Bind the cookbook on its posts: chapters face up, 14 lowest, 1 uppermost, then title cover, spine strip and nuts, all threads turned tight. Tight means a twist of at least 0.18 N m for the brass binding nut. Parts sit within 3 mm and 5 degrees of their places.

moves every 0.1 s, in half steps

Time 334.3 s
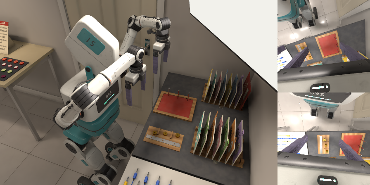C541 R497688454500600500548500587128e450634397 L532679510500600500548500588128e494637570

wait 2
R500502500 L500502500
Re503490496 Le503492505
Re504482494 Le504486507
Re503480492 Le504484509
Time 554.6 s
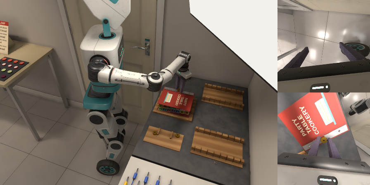C541 R569736522500600500442500581031e521671464 L396868619466594502594534496128e427729620

hold
hold
hold
hold
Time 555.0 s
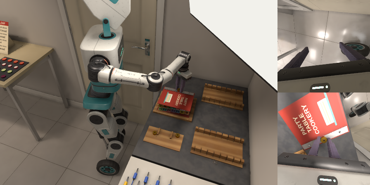C541 R569736522500600500440500580029e521670464 L396868619466594502594534496128e427729620

hold
hold
R500500500500550500500
R500500500500598500500
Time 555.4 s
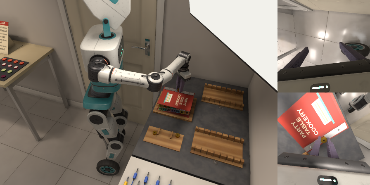C541 R569736522500600500462500593023e521671464 L396868619466594502594534496128e427729620

R500500500500614500500
R500500500500616500500
R499500503500618500500e497516504
R499500503500618500500
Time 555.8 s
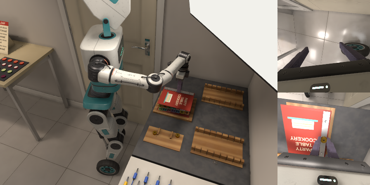C541 R569736522500600500548500588023e520673464 L396868619466594503594534496128e428729620

R499500503500616500500
R499500503500616500500
R500500504500618500500
R500500504500618500500
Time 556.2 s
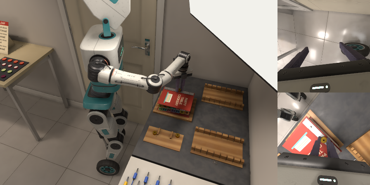C541 R568737522500600499598500519023e520674465 L396868619466594503594534496128e428729619

R502500504502616499500
R503498505502616499500
R503498505502618499500
R503498505502618499500
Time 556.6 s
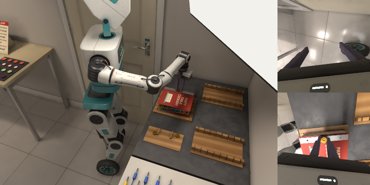C541 R568737522499600499576500436023e520676466 L396868619466594502594534496128e428729619

R504498503502618499500e498516505
R504498503501616497500
R504498503501616497500
R504498503499618498500
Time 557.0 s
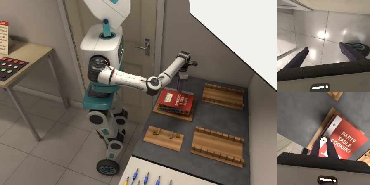C541 R568737522499600500499500400023e519679466 L396868619466594502594534496128e428729620

R505498502499618498500
R504498500499618498500
R504498500499618498500e495518509
R504498500499618498500
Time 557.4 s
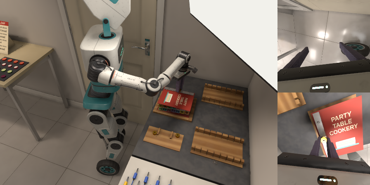C541 R568737523499600500429500430023e519683468 L396868619466594502594534496128e428729620

R504498498499616498500
R504498498499616498500
R504498498499618498500
R502498499499610498510
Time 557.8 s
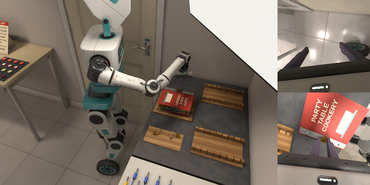C541 R568737523500600501402500521023e518686470 L396868619466594502594534496128e428729620

R501498497500570500508
R501498497498528501500
hold
hold
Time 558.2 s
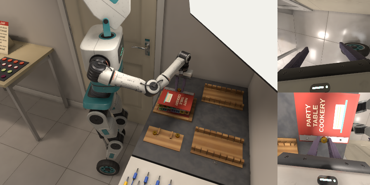C541 R569736522500600500409500542033e517687471 L396868619466594502594534496128e428729620

hold
hold
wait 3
R498500501500450500500
R498500501500402500500
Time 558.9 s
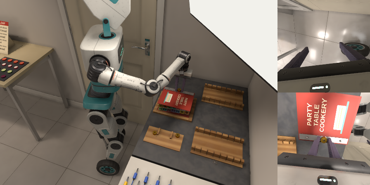C541 R568736522500600500407500538031e518686470 L396868619466594502594534496128e428729620

R500500500500384500500e503490492
R502500499502384499500
R500500500500384500500
R500500500500382500500
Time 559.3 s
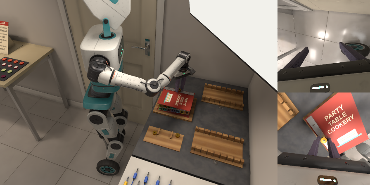C541 R568736522500600500417500444031e518683468 L396868619466594502594534496128e427729620

R501500502500382500500
R502500499500384500500
R502500499500384500500
R499500498500384500500
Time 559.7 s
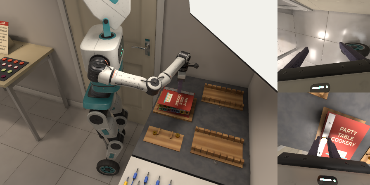C541 R569736522500600500491500400031e519679467 L396868619466594502594534496128e427729620

R500500500500382500500
R500498500500382500500
R500500500501384502500e502494499
R500500500501384502500
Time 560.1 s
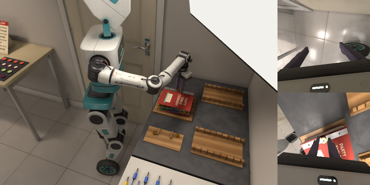C541 R569736522500600500572500430031e520677466 L396868619466594502594534496128e427729620

R498500501500382500500
R500498500500382500500
R500500500500384500500
R501500502500384500500
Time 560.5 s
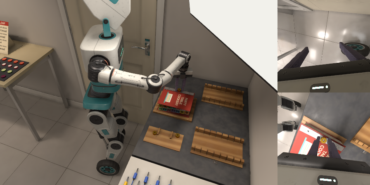C541 R569736523500600500599500512031e520674465 L396868619466594502594534496128e427729620

R500500500500382500500
R500500500500382500500
R499500498500384500500
R500500500500384500500
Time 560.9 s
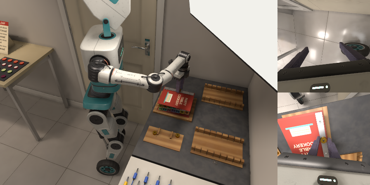C541 R568736523500600500562500578031e521672464 L396868619466594502594534496128e427729620

R500500500500384500500
R500500500500382500500
R500500500500382500500e501498502
R500500500498392501469
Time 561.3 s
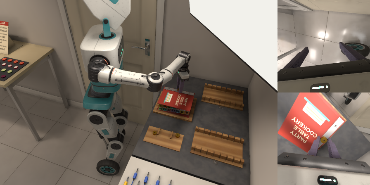C541 R569736522500600500478500598031e521671464 L396868619466594502594534496128e427729620

R500500500498430501500
R500500500500472500500
hold
R500500500
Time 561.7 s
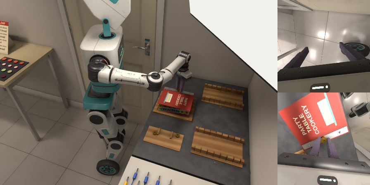C541 R568736522500600500440500580025e521670464 L396868619466594502594534496128e427729620

hold
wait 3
R500500500500550500500
R500500500500598500500
R500500500500614500500
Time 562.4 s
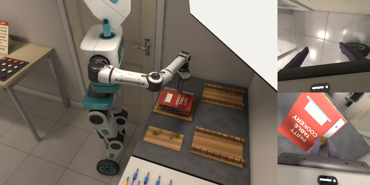C541 R568736522500600500483500598025e521671464 L396868619466594502594534496128e428729620

R500500500500616500500
R500500500500618500500
R501500502500618500500e497516504
R501500502500618500500
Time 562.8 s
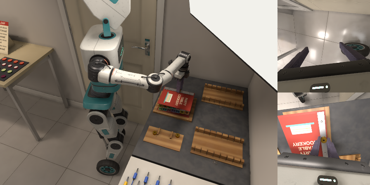C541 R568736522500600500557500582025e520673465 L396868619466594503594534496128e428729620

R501500502500618500500
R501500502500616500500
R501500502500616500500
R501500502500618500500
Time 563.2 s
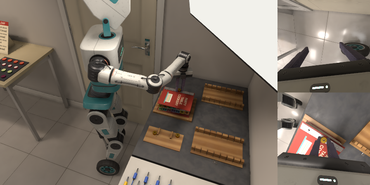C541 R568737522500600500600500508025e520675465 L396868619466594503594534496128e428729619

R501498502500618500500
R501498502500616500500
R501498502500616500500
R501498502500618500500e496518506
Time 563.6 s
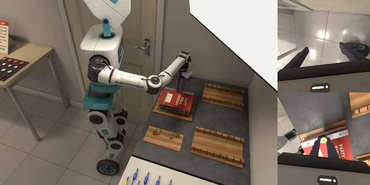C541 R568737522500600500561500420025e520677465 L396868619466594502594534496128e428729619

R503498501500618500500
R503498501499616498500
R503498501499616498500
R503498501499618498500
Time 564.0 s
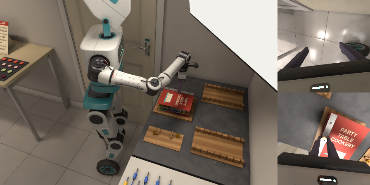C541 R568737522500600500477500403025e519680467 L396868619466594502594534496128e428729620

R503498501499618498500
R503498501499618498500
R503498501500618500500
R503498501500616500500
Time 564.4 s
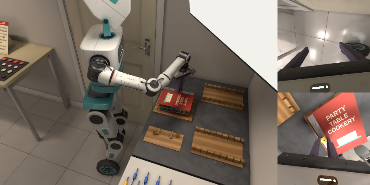C541 R568737522500600500410500457025e518683468 L396868619466594502594534496128e428729620

R502498499500616500500e495520512
R502498499499618498500
R502498499500610500510
R502498499500570500506
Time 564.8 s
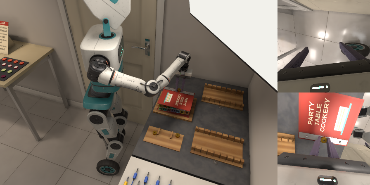C541 R568737522500600501407500537025e517687470 L396868619466594503594534496128e428729619

R502498499500526500500
R500498500500506500500
hold
hold
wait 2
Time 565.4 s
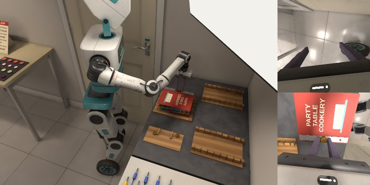C541 R568736522500600500409500542031e517687470 L396868619466594502594534496128e428729619

hold
R500500500500450500500
R500500500500400500500
R502500499500384500500
